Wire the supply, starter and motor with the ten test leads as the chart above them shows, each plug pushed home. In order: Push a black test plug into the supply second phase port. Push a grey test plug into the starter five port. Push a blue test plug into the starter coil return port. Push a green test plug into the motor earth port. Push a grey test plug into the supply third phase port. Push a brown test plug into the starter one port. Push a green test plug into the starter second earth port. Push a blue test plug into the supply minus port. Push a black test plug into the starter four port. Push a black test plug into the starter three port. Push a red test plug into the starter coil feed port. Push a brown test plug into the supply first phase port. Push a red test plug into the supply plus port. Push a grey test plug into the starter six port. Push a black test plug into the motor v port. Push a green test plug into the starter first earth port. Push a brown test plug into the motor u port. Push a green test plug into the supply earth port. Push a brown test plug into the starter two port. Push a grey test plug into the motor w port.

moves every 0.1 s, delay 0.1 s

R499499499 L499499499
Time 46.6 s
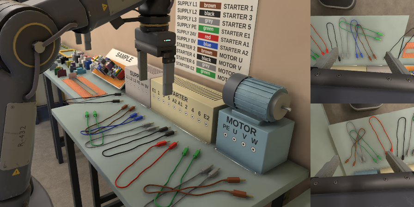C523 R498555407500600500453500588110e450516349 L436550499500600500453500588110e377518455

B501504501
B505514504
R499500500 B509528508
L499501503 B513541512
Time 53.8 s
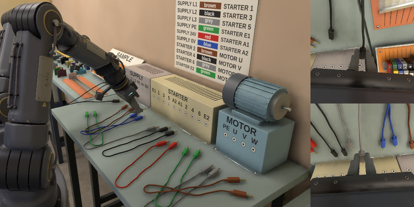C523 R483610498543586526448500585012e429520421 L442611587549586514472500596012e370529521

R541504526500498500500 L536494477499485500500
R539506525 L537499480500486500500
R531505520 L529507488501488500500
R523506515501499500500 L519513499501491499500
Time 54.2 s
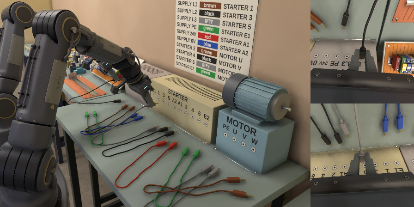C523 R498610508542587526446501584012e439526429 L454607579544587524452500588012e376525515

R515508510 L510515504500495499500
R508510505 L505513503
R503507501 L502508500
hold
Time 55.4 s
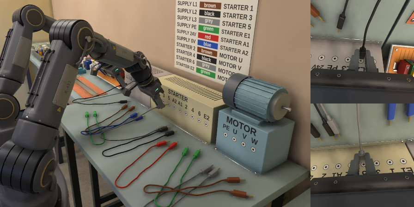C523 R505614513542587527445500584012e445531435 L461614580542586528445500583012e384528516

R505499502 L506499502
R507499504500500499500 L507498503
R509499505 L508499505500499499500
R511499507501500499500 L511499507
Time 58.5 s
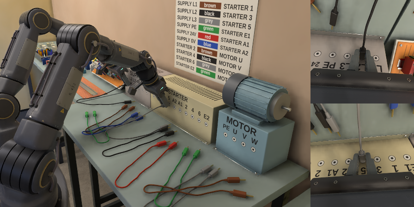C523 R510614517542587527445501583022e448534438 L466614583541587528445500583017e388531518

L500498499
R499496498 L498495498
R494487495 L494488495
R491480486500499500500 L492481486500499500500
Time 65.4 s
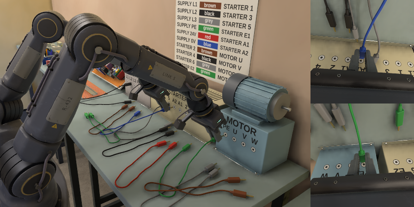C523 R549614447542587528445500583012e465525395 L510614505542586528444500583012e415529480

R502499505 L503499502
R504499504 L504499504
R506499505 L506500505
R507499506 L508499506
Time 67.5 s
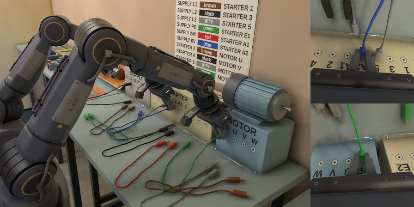C523 R554614451541587527445500584012e469528399 L515614509541587527445500583012e419533483

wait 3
R498499500500500500510 L498499500500500500510
R498499500500500500509 L498499500500500500509
hold
hold
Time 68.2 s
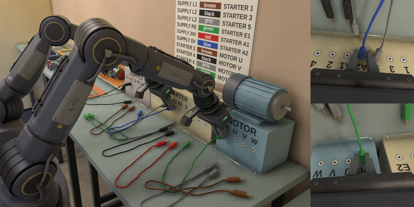C523 R554614451541587527445500584012e469528399 L515614509541587527445500583022e419533483

L499499500
hold
hold
R496493498 L497496499
R491485495 L493490496
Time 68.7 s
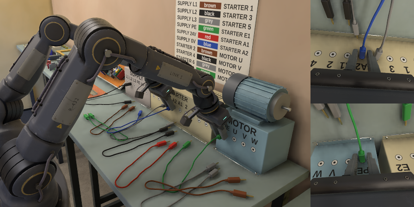C523 R554614451541587527445500584021e469528399 L515614509541587527445500583021e419533483

R479480495500498499500 L488485490
R464483498500494499500 L485484484500498500479
R453491503500490500500 L484491479500494500500
R447500507500486500500 L486502475500491500500
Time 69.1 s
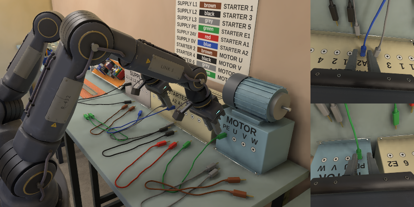C523 R545607450541587528442500582021e462523394 L511609505541587528444500583021e414529480

R451510511500484500500 L490509478500491499500
R459519515501484500500 L493508485500493499500
R474523515501486500500 L495505492500496500500
R490521512500490500500 L497502497
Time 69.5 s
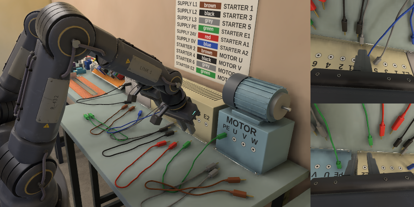C523 R525611454534586537426500567021e456520387 L507611496538586533434501575000e413527471

R499514507500495500500
R500505503
R499500500
hold
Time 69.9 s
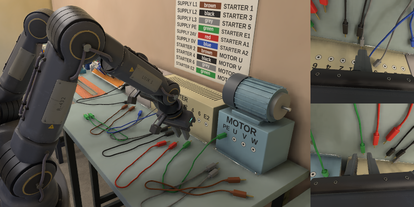C523 R523618458530586541420500559021e459522388 L506612495538587533433500575000e413528470

hold
L503503503
L508508507
L512517511
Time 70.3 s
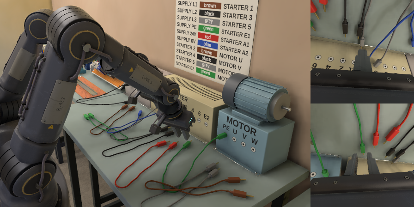C523 R523618457530586541420500560021e459522388 L507613496538587533433500575000e414528471

L513527513
L512528511500500500500
L508522508500500500521
L504512505
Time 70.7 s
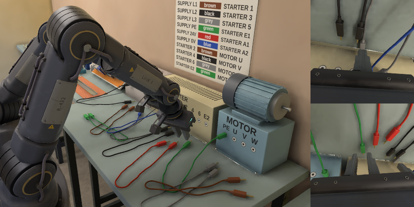C523 R523618458530586541420500560021e459522388 L513623501537587533433500574000e422534472

L501504502
L500501501
hold
hold
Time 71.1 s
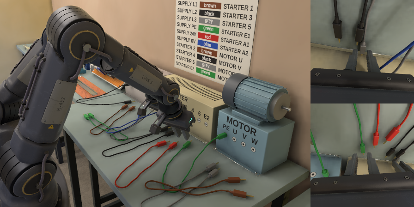C523 R523618457530586541420500560021e459522388 L514626501537587533433500575021e424536473

L498500501
L499502502
L501506503
L502508503
L501507502
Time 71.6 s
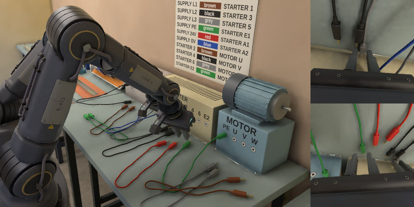C523 R523618457530586541420500560021e459522388 L515628502537587533433500575021e425537473

L499504501
hold
hold
L499500500500500500479
hold
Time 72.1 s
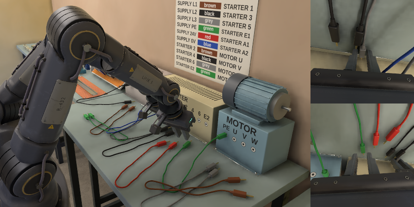C523 R523618457530586541420500560021e459522388 L515629502537587533433500574021e426538473

hold
hold
hold
hold
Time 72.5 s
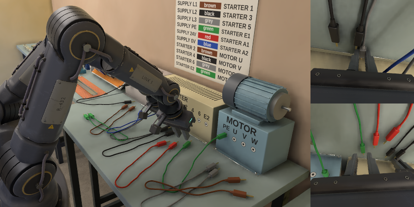C523 R523618457530586541420500560021e459522388 L515630502537587533433500574012e426539473

L498497499
L493491495
L487483489
L483470485500501499500
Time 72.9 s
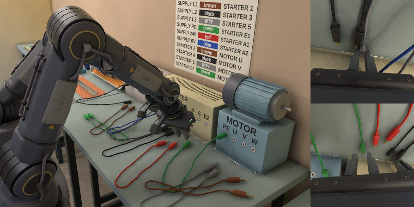C523 R523618458530586541420500560021e459522388 L513627501537587533433500574012e425537473

L480460485500502500500
L476456491
L472459500500502500500
L469474520500502500500
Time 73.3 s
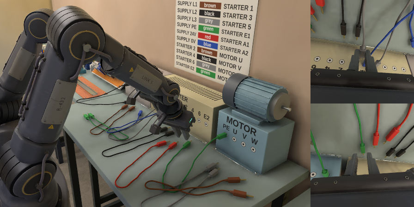C523 R523618457530586541420500560021e459522388 L505611496538586532435500576012e413528471

L469490538
L470499547500502500500
L470500547
L469499547500502500500
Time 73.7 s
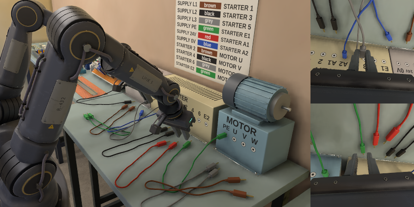C523 R523618458530586541420500560021e460522389 L492607512540586531438500578012e401521480

R499499500 L469499547
L469499546500502501500
L469500547
L470499547501502500500
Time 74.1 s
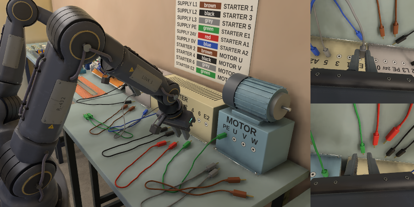C523 R523618458530586541420500560021e460522389 L479607532540587530440500580012e391519492

L470499546
L469499547500502500500
L471500547500502500500
L474501547500502500500
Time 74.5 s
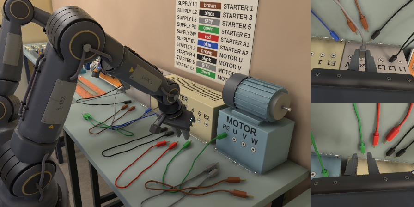C523 R523618458530586541420500560021e460522389 L466607553541587529442500581012e382520501

L483503544500502499500
L500508535
L515512523501501500500
L516515513
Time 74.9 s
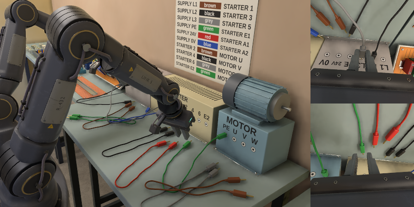C523 R523618458530586541420500560021e460522389 L463610570542586528444501583012e381523510

L509513506
L503507501
hold
hold
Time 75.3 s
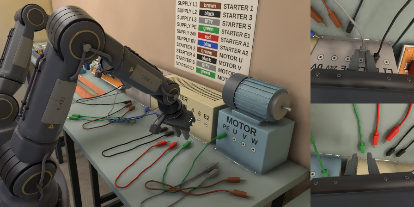C523 R523618458530586541420500560021e460522388 L467614573542586528444500583012e387527513

hold
hold
L500498500499501501500
L501498500
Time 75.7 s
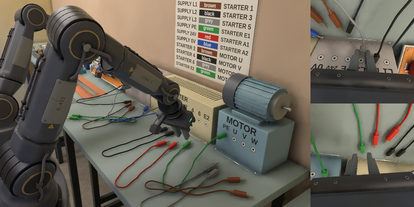C523 R523618458530586541420500560021e460522389 L467614573542586528444500583012e387527513

L503499502499501501500
L505499503
L507499504
L509499505501500499500
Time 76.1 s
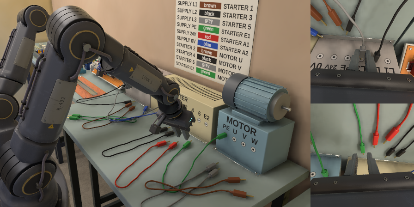C523 R523618458530586541420500560021e460522389 L468614574541587526445500584012e388528515

L510499507
L512499508
L512499508501500498500
L513499509502500497500
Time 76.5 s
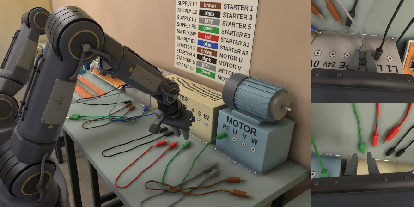C523 R523618458530586541420500560021e460522389 L472614576540588526445500584012e392530516

L511499508
L510499508
L506499505502500498500
L502499502502500499500
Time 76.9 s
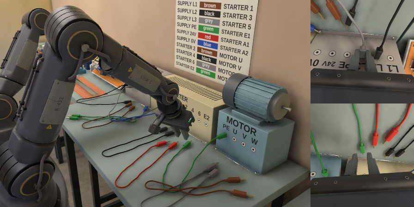C523 R522618457530586541420500559021e460522389 L472614576541588526445501584012e392531517

L499499500501500499500
L498499499
L498499498500500500500
hold
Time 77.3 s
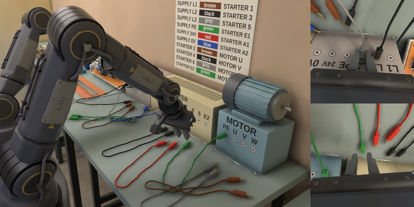C523 R523618458530586540420500560021e460522389 L472614576541587526445500584012e392530516

hold
L499499498500501500510
L499499499500501500509
L498499498500500500500
hold
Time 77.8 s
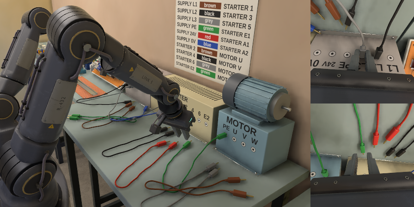C523 R523618458530586541420500560021e460522388 L472614576541587526446500584018e391530516

L499497499
L496490497
L492483491
L489480477500497500500
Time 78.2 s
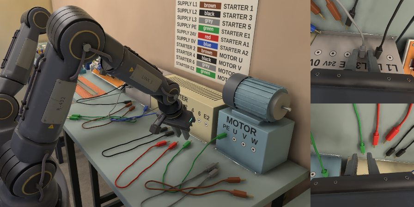C523 R523618458530586541420500560021e460522388 L471613575541587526445500584021e390529515

L490484464500493500500
L495492454500488500500
L498500449500484500500
L500504448500482500500
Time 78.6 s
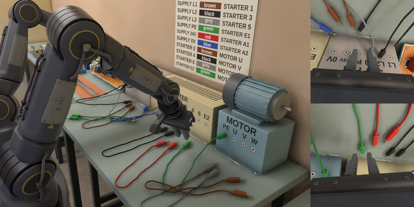C523 R523618458530586540420500560021e460522389 L467606561538587530437500578021e385522505

L500506449500481499500
L502514456500482499500
L504521466500484500500
L505523483500487500500
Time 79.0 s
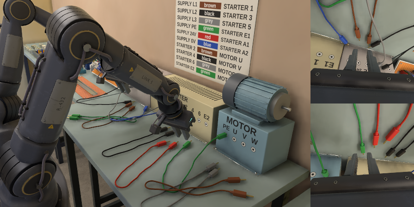C523 R523618458530586541420500560021e460522389 L467610541529587540419501559021e389518489

L504518498500492500500
L502510503500496500500
hold
L499499500
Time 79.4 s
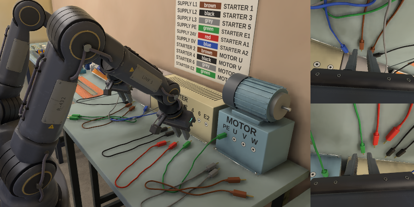C523 R523618458530586541420500560021e460522389 L469618537523587544412500547021e399520483

hold
R499501501 L499501500
R502508504 L502508504500498499500
R505515508 L504516507500497500500
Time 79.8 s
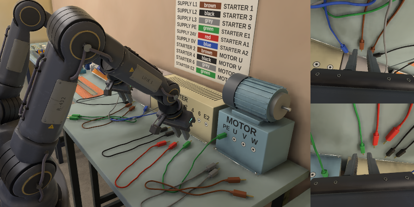C523 R523618458530586541420500560021e460522389 L470618537523587544412500547021e399521484

R507520511 L505521510500497500500
R507521511 L505521510
R505517508 L504517509
R503512505 L502512506
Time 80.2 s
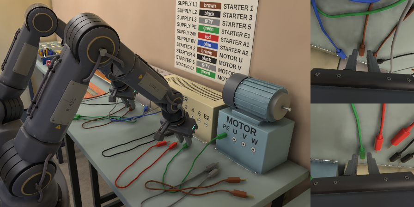C523 R526627462530586540420500560021e466526395 L472627542522587545410500543021e407525484

R501505503 L501505502
R500501501
L499499500
R499499500499500500479 L498499500500500500479
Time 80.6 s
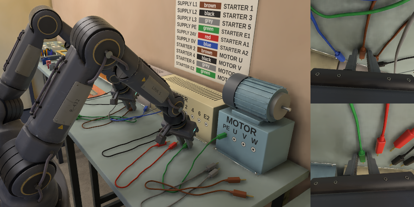C523 R527630464530586541420500560021e468527397 L473630543522587545410500544021e410527485

hold
R499499500500500500500
hold
hold
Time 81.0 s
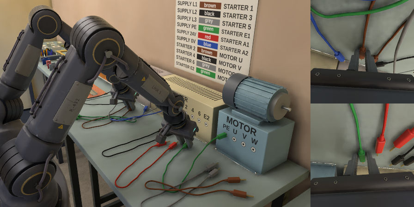C523 R527630464530587540420500560019e468527398 L473630543522587545410500544013e410526486

hold
R498498499 L499498499
R497493497 L498492496
R495487493500501500500 L495484492500502500500
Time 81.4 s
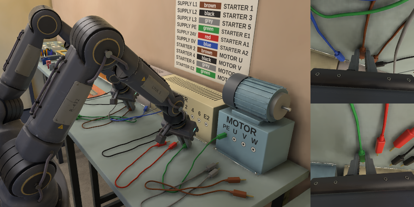C523 R527629463530587540420500560012e468527397 L473629542522587545410500544012e409526485

R492478489500504500500 L492473486500507500500
R489470487500508500500 L491464481500512500500
R487465485500510500500 L493460478500514500500
R489464485500511500500 L499460477500515500500
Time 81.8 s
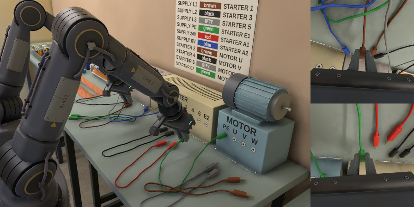C523 R523619459533586538425500566012e460522393 L470617536527587542416500555012e398521485

R502472496500512500500 L517472479500516500500
R516482509500512500500 L535486483500516500500
R525494518499511500500 L545497487500515500500
R526502521500509500500 L544501490500515500500
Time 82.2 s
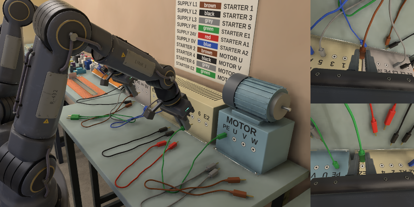C523 R526609459539587532437500578012e453519393 L480607528536587534431500573012e391518488

R520506519500507499500 L534507498500512499500
R515507513500505499500 L524513505500509499500
R508508508 L513515507500505499500
R505509504 L507513504
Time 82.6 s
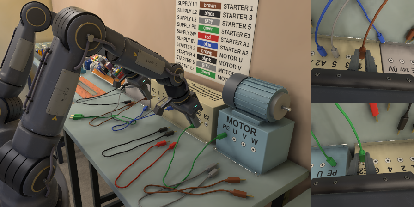C523 R535612466542587527445501583012e457522405 L493611528541587528444500583012e401523492

R502506502 L502507501
hold
hold
hold
R501499500 L500499500500501500500
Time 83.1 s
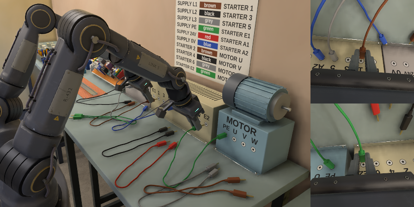C523 R536614467542587527445501583012e459524407 L494614528542587528444500583012e404525493

R502499501 L502499501
R504499503 L503499503500501500500
R505499504 L504499503
R506499505 L506499504
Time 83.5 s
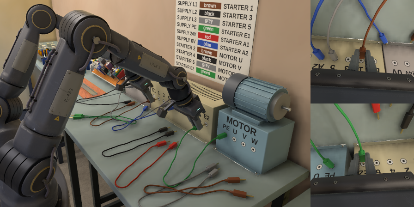C523 R537614467542587527445501583012e460525408 L495614529542587527445500584012e404526494

R508499506 L508500506
R510499507501501499500 L511499508501500499500
R513499509 L514499510
R514499509 L515499511501500497500
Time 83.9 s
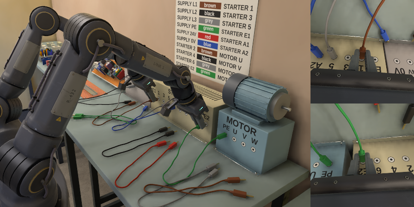C523 R540614470542587527445501584012e462526410 L498614531541587527446500584012e407527495

R516500510502500498500 L517500512502500496500
R514500509 L516500512
R513500508502500497500 L513500510
R508500505 L507499506502500497500
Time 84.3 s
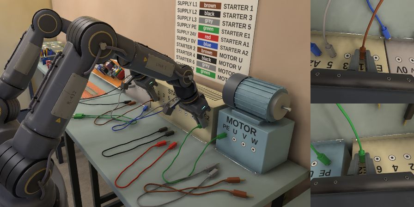C523 R541614470541587527445500584012e464528411 L500614532541587527445500584012e409530496

R502499501501500498500 L502499502501500498500
R500499499501500499500 L499499500
R498499498500500500500 L498499499500500499500
L498499499
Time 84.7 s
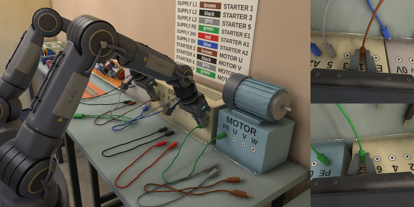C523 R541614470542587527445500583012e463527410 L500614532542587527446500584012e408528496

hold
hold
hold
hold
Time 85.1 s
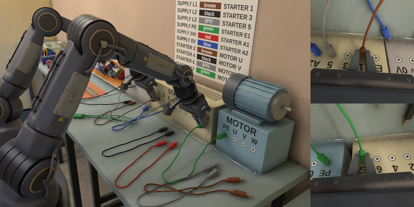C523 R541614470541587527445500583012e463527410 L500614532542587527446501584012e407528496

R498499498
R497499497
hold
hold
